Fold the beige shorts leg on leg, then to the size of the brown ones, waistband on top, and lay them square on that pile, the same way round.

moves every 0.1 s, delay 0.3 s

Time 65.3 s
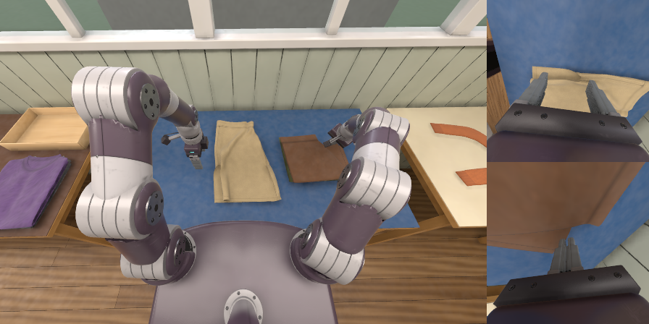C558 R609680389506592539435474571004e580583320 L458657351500600500500500600075e456547304 E500558

hold
R498497499500498500540
R497495499500496500540
R497494498499495500540
R496494498499495499532
R495493498499494499500
R494493498499493500500
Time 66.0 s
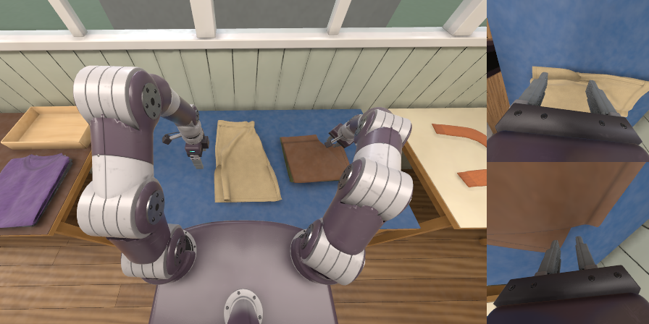C558 R609679389505592539433474570044e580583319 L459657351500600500500500600075e456547305 E500558

R493493498499492500500
R493493498499492500500
R492492497499492500500
R491492497499491499500
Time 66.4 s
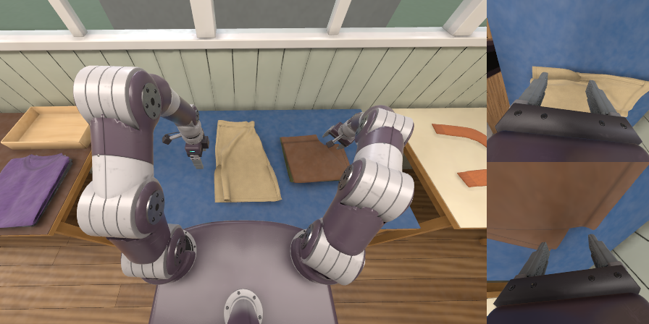C558 R607677388502593538427476564076e580581319 L459657351500600500500500600075e456547305 E500558

R490492497498490499500
R489493497498490500500
R488493497498490500500
R487494496498490500500
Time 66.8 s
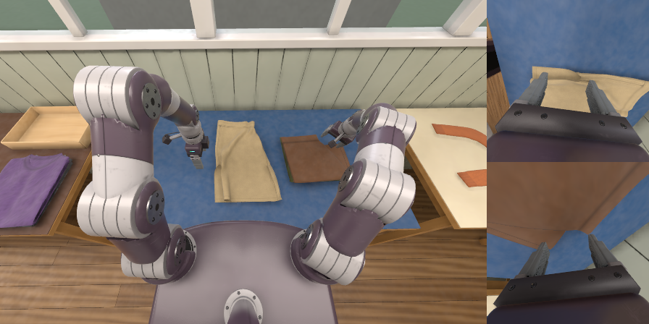C558 R604674388499593537419477555076e579579318 L459657351500600500500500600075e456547305 E500558

R486495496498489499500 L501500501
R485497496498488499500 L502500503
R483497496498486499500 L503501504500500499500
R481497496497485499500 L504501505
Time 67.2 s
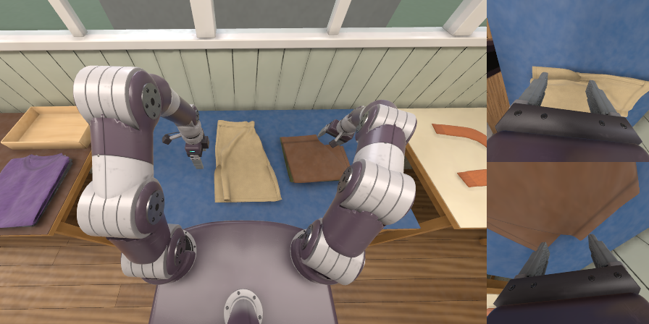C558 R600672387494594534413479544076e578577318 L459657351500600500500500600075e456547305 E500558

R478498495497484498500 L505501505
R475498494497483498500 L505502506500500499500
R472498494497483498500 L505502507
R470497494497483498500 L506502507501500499500
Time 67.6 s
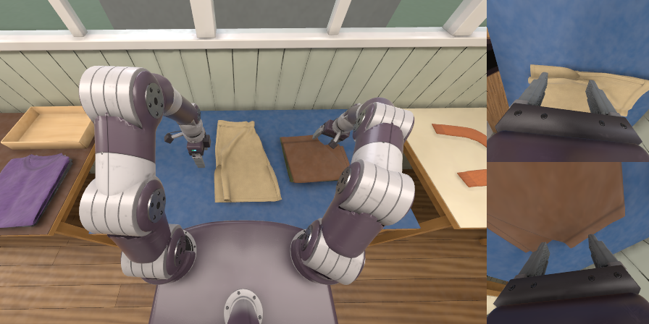C558 R593671385489595528405482525076e575576318 L460658353501600500500500600075e457548306 E500558

R469498493497483498500 L506503507501500499500
R467498493496483498500 L506503507500500498500
R466498493496483498500 L507503508
R466499493497482498500 L507504508
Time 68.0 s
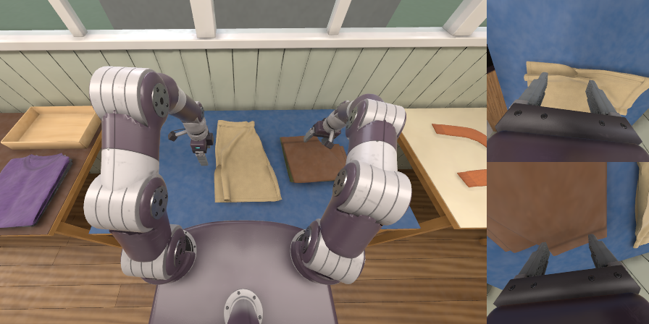C558 R581670383486597521401486501076e570574318 L463659356502600500500500600075e458550309 E500558

R466499493497482498500 L507504508501499499500
R466498493496482498500 L507504508501499498500
R467498493496482498500 L507505508
R469499493496482498500 L507505508500500498500
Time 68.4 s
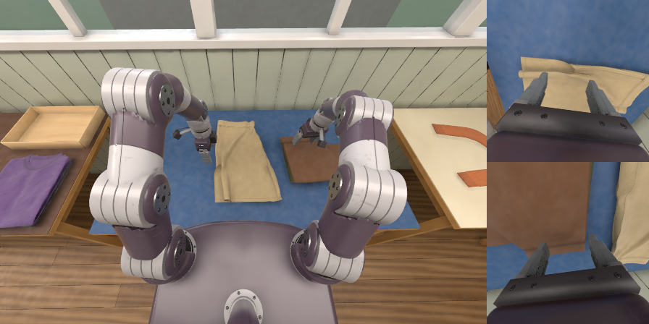C558 R569670381485598514403488479076e563572319 L466661359503600500500500600075e459553312 E500558

R472499494496482498500 L507506507500500498500
R474499495497482499500 L507506507
R476500494499482499500 L507506507501500498500
R478500495501482500500 L507506507
